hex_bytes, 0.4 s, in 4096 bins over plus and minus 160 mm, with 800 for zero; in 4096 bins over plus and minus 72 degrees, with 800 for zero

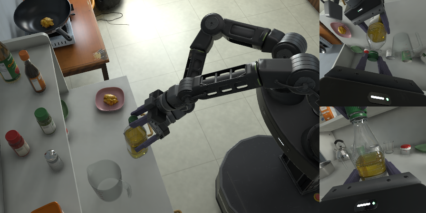R -126 1193 669, -82 17 -55, -56 0 83, 73. L -107 1048 678, -71 70 5, -6 1 -100, 35. Camera 2048, -1 82 57, 100 1 0

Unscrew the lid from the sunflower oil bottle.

7FD8048028008008006437D77F77EB5917F95A4FDF
